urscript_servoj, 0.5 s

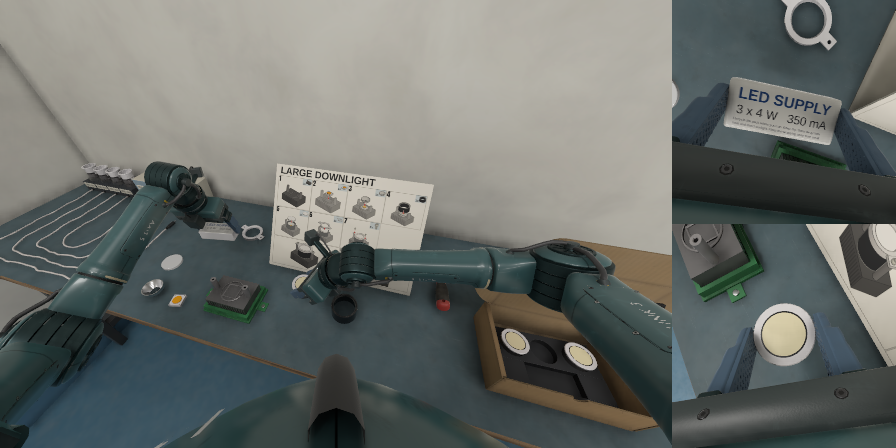R joints 66 22 -93 102 -134 46 30, 448 78 888, 32 56 -77, 86 -50 0, 53. L joints 43 33 -23 81 -141 92 8, 596 325 938, 35 -3 -94, -10 -100 -1, 96. Torso joints 439. Base. Head 0 41. Camera 113 0 1375, 75 0 -66, 0 -100 0
servoj([1.1515, 0.3889, -1.6274, 1.7722, -2.3315, 0.8085, 0.5316]) # right
rq_move(133) # right
servoj([0.7581, 0.5722, -0.4026, 1.4078, -2.4561, 1.5991, 0.1444]) # left
rq_move(34) # left
set_torso([0.439])
set_base([0.000, 0.000, 0.0000])
set_head([0.0010, 0.7211])

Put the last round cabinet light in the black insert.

servoj([1.2966, 0.6902, -1.5854, 2.0079, -2.0859, 0.8240, 0.3824]) # right
rq_move(141) # right
servoj([0.7692, 0.5578, -0.4135, 1.4241, -2.4649, 1.6200, 0.1788]) # left
rq_move(42) # left
set_head([-0.0001, 0.7190])
